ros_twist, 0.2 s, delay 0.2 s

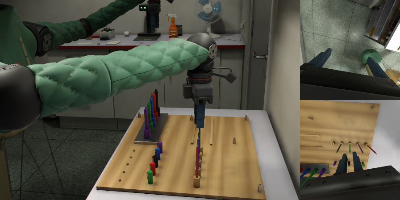R 808 -200 168, 0 0 -100, 26 -97 0, 18. L 538 692 319, 0 0 -100, 0 -100 0, 110. Base. Camera 842 -1095 555, -18 92 -34, 98 18 -4

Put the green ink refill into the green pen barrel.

right_twist: {linear: {x: 0.000, y: 0.000, z: -0.003}, angular: {x: 0.00, y: 0.00, z: 0.00}}
right_gripper: {position: 0.018}
left_twist: {linear: {x: 0.000, y: 0.000, z: 0.000}, angular: {x: 0.00, y: 0.00, z: 0.00}}
left_gripper: {position: 0.110}
cmd_vel: {linear: {x: 0.000, y: 0.000}, angular: {z: 0.00}}
